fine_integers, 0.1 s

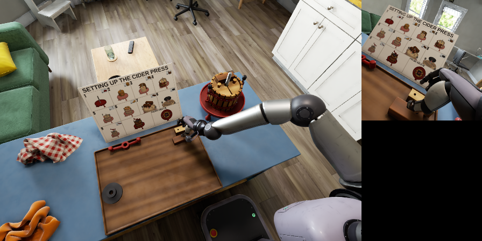R 554 196 106, 11 45 -89, 99 -1 12, 31, tips 12 9 104, 12 69 105, 5 37 62, -8 34 55. Base. Camera 202 323 850, 46 -17 -87, -34 -94 0
55368,19551,10610,-19846,-20222,-5975,3095,1218,944,10430,1211,6900,10525,539,3700,6228,-819,3376,5537,0,0,0

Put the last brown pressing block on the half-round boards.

53735,22022,8924,-19952,-20459,-5786,3121,1230,916,10432,1213,6917,10526,535,3695,6299,-822,3378,5506,2,-18,-2
